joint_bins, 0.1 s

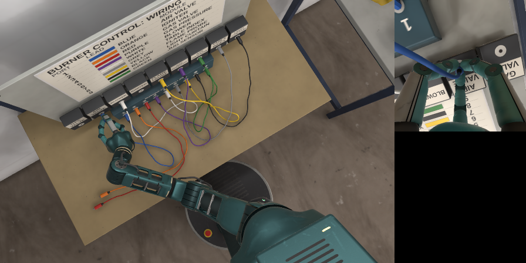R joints -42 22 83 -40 -88 7, 596 262 171, 94 11 -33, 18 65 74, 8, tips 0 -11 151, 8 5 151, -14 8 151. Torso joints 756. Base. Camera 269 62 1281, 11 -6 -99, -51 -86 0

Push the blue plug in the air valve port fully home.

129 130 125 129 129 128 24 128 128 128 128 128 128 128 128 128 128 128 128 128
